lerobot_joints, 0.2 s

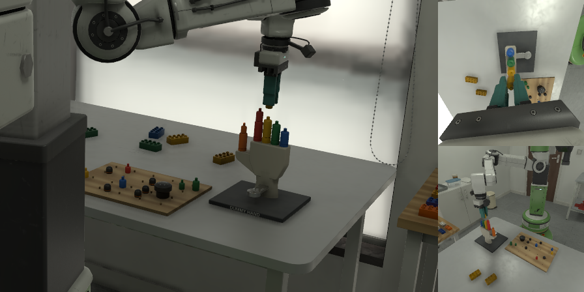R joints 69 102 -101 99 100 -77 -50, 831 -266 260, 1 0 -100, -98 21 -1, 16. Torso joints 419. Base. Camera -857 -366 651, 95 12 -29, 15 -99 6
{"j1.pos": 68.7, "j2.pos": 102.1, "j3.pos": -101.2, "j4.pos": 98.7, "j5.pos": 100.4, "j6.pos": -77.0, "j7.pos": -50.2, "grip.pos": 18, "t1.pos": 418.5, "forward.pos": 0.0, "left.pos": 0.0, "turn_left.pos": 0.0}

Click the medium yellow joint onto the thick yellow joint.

{"j1.pos": 68.4, "j2.pos": 101.3, "j3.pos": -101.8, "j4.pos": 98.6, "j5.pos": 99.6, "j6.pos": -76.6, "j7.pos": -49.9, "grip.pos": 0, "t1.pos": 418.4, "forward.pos": 0.1, "left.pos": 0.1, "turn_left.pos": 0.0}
